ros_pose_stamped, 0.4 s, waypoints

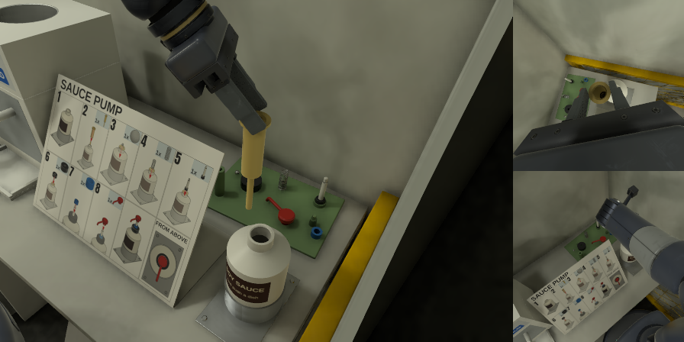R 474 -203 378, 31 -54 -79, -87 -50 0, 40. Base. Camera 149 -397 613, 65 37 -66, 54 -84 7
pose: {position: {x: 0.4743, y: -0.2033, z: 0.3781}, orientation: {x: 0.818, y: -0.472, z: 0.283, w: 0.164}}
gripper: {position: 0.0402}
base: {forward: 0.0000, left: 0.0000, turn_left: 0.000}

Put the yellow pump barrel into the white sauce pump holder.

pose: {position: {x: 0.4569, y: -0.2367, z: 0.3719}, orientation: {x: 0.818, y: -0.472, z: 0.284, w: 0.165}}
gripper: {position: 0.0366}
base: {forward: 0.0001, left: -0.0003, turn_left: 0.000}
